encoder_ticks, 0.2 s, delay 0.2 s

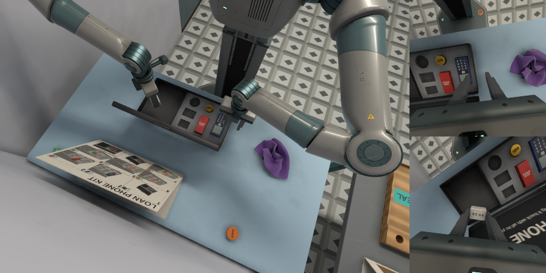R joints 92 50 -124 135 -113 67 -50, 404 -247 123, 0 0 -100, 65 76 0, 45. L joints 80 28 -114 134 -117 77 -69, 366 99 103, 0 0 -100, 1 100 0, 46. Torso joints 821. Base. Camera 715 96 903, -30 -10 -95, -39 92 3
3093,2617,641,3583,758,2809,1477,45,2956,2362,754,3575,716,2924,1264,46,821,0,0,2048

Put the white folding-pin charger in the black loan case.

3064,2456,652,3548,750,2800,1375,35,2952,2362,752,3572,711,2922,1263,46,824,0,0,2048
